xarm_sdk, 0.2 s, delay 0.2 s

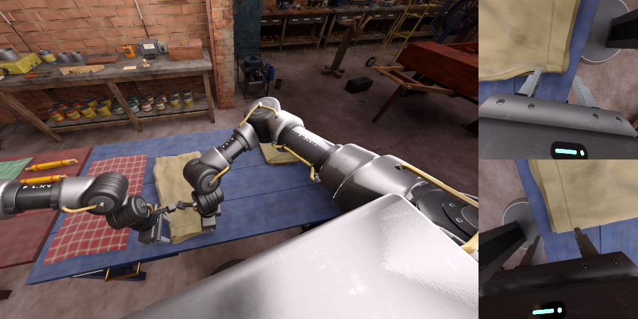R 354 14 871, 3 15 -99, 99 -17 1, 60. L 376 165 873, -3 -14 -99, -99 17 0, 61. Base. Camera 121 -27 1507, 58 -23 -78, -37 -93 0
right.set_servo_cartesian([354.0, 13.9, 870.7, 179.6, -8.9, 80.3])
right.set_gripper_position(466)
left.set_servo_cartesian([376.2, 165.1, 872.7, 180.0, -8.4, -99.9])
left.set_gripper_position(472)
base.move(0.0, 0.0, 0.0)

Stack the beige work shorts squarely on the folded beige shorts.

right.set_servo_cartesian([354.5, 19.0, 855.5, 177.4, -8.4, 80.6])
left.set_servo_cartesian([372.3, 154.4, 857.7, 182.0, -7.5, -100.1])
left.set_gripper_position(496)
base.move(-0.1, 0.0, 0.0)
